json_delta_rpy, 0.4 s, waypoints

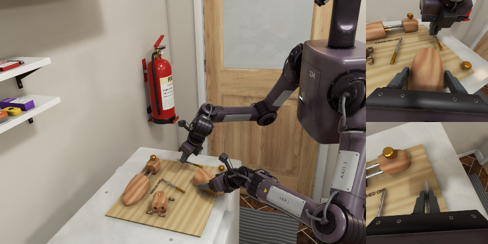R 556 -205 51, 42 -28 -86, -56 -83 0, 9. L 451 -62 34, 57 -65 -50, -75 -66 0, 84. Base. Camera 483 934 752, 5 -91 -42, -100 -3 -7

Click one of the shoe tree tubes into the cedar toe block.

{"right": {"position": {"x": 2.5, "y": 1.3, "z": -7.5}, "rotation": {"roll": 0.0, "pitch": -0.4, "yaw": -13.2}, "grip": 0.00}, "left": {"position": {"x": 0.2, "y": 0.1, "z": -0.6}, "rotation": {"roll": 0.1, "pitch": 0.0, "yaw": 0.0}, "grip": 0.67}}
